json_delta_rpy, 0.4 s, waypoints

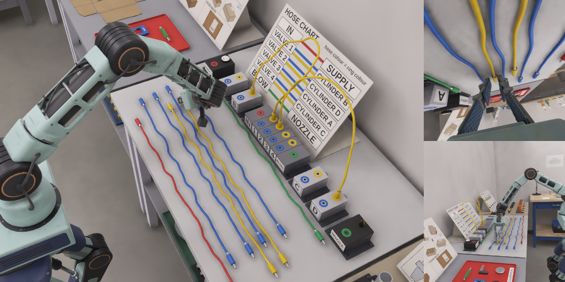R 569 282 28, 0 71 -70, -100 -1 0, 20. Base. Camera 149 -757 1121, 29 58 -76, 90 -44 0

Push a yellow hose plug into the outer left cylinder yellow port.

{"arm": {"position": {"x": 0.9, "y": -0.6, "z": -8.0}, "rotation": {"roll": 0.0, "pitch": -0.1, "yaw": -0.1}}}
